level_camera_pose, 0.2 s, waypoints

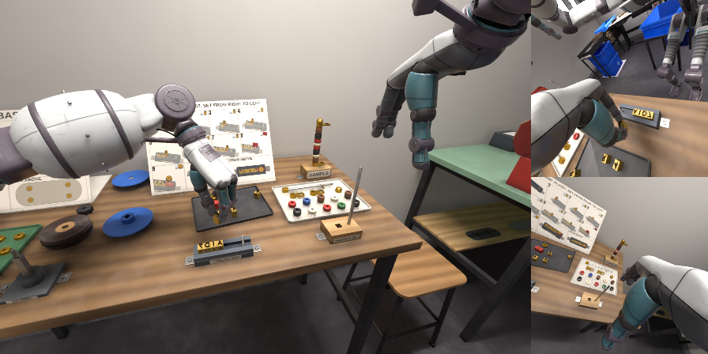R 231 139 385, 0 100 0, 3 0 100, 119, tips 21 -14 152, 30 130 154, 6 130 155. L -112 335 443, 1 100 1, -85 0 53, 4, tips 22 -40 153, 24 -74 155, 9 -55 78. Camera 422, 0 48 88, 100 0 0
R558535346500600500503500600119t500500500i500500500m500500500 L472584361501600501415500553004t500500500i500500500m500500500

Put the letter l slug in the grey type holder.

L476584354500600500445500583000t501492498i501507498
